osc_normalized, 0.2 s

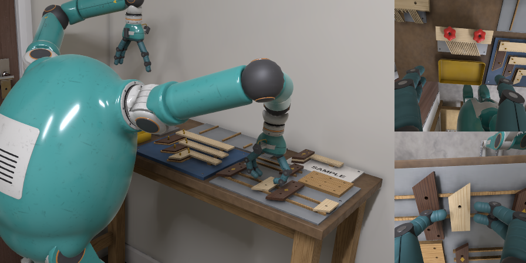R 339 -440 21, -2 2 -100, 1 100 2, 44, tips 0 -31 130, 12 30 131, -12 30 131. L 439 198 237, 0 0 -100, 0 -100 0, 126, tips 0 75 145, 12 -74 147, -12 -74 147. Base. Camera -854 -1062 640, 76 56 -34, 61 -79 5

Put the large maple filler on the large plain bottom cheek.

[-0.001, -0.006, -0.054, -0.001, -0.001, -0.014, 0.30, 0.000, 0.000, 0.000, 0.000, 0.000, 0.000, 0.000, 0.000, 0.000, 0.000, 0.000, 0.000, 0.000, 0.000, 0.000, -1.00, 0.000, 0.000, 0.000, 0.000, 0.000, 0.000, 0.000, 0.000, 0.000, 0.000, 0.000, 0.000]
